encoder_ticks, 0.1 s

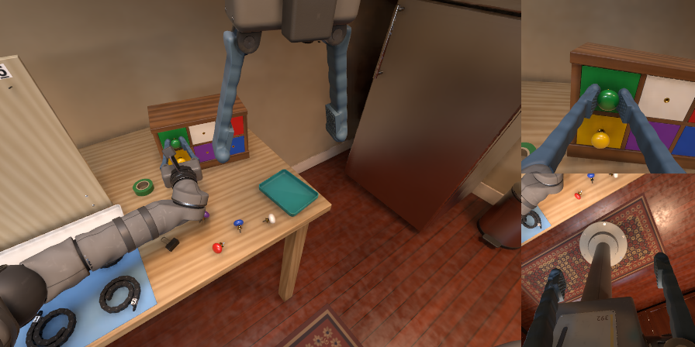R joints 127 33 -81 114 -94 127 -139, 327 -94 1255, 0 0 -100, 5 -100 0, 124. L joints 54 20 -80 81 -12 -81 -60, 761 99 949, 99 14 -1, 14 -99 -1, 23. Camera 100 -18 1430, 70 -16 -70, -22 -98 0
3497,2423,1128,3348,983,3494,461,124,2665,2274,1142,2975,1915,1121,1371,23

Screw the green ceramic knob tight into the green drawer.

3497,2424,1128,3349,983,3494,461,124,2713,2278,1070,2974,1971,1083,1176,18
